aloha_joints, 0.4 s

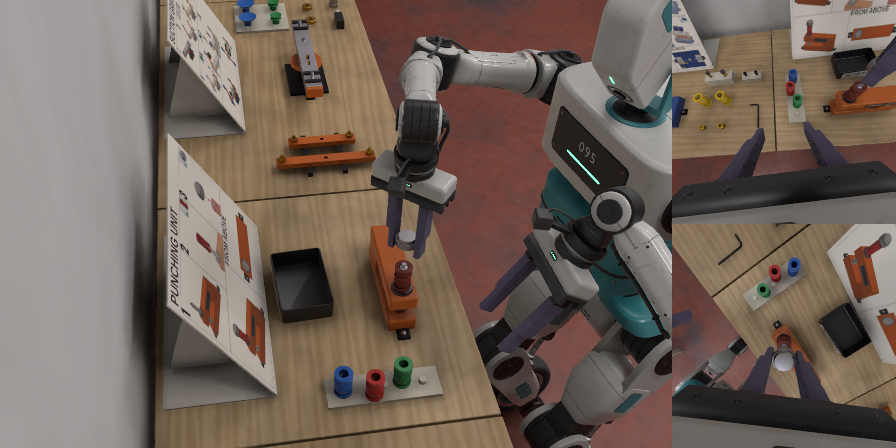R joints 108 3 -83 63 -78 105 -153, 494 12 198, 0 0 -100, 59 -81 0, 39. L joints 83 58 -50 133 -98 103 59, 431 219 194, 52 -9 -85, -16 -99 0, 72. Torso joints 314. Base. Camera 958 847 1146, -27 -67 -69, -93 36 1
[1.455, 1.015, -0.876, 2.321, -1.719, 1.791, 1.036, 0.56, 1.879, 0.046, -1.443, 1.094, -1.355, 1.833, -2.679, 0.30, 0.314, 0.000, 0.000, 0.000]

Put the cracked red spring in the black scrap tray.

[1.463, 0.956, -0.900, 2.310, -1.752, 1.799, 1.053, 0.56, 1.874, 0.130, -1.437, 1.211, -1.368, 1.802, -2.619, 0.22, 0.314, 0.000, 0.000, 0.000]
